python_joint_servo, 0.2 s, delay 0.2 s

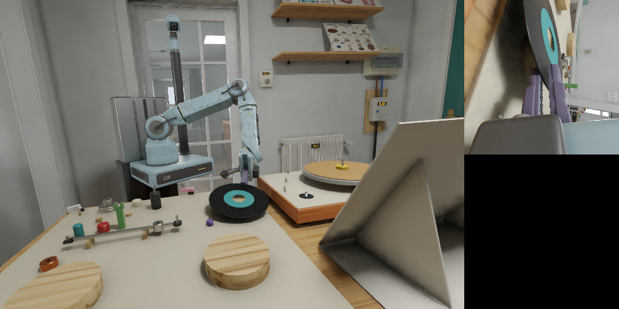R joints -54 66 -37 115 -92 45 68, 564 44 56, 54 -78 -32, 19 -26 95, 7. Torso joints 592. Base. Camera 1041 -422 287, -74 65 -19, 67 74 -5
arm.servo_j([-0.948, 1.146, -0.652, 2.005, -1.610, 0.781, 1.191])
arm.gripper.move(0.007)
torso.move(0.592)
base.move(0.000, 0.000, 0.000)

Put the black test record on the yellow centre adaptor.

arm.servo_j([-0.983, 1.184, -0.686, 2.001, -1.617, 0.844, 1.197])
arm.gripper.move(0.009)
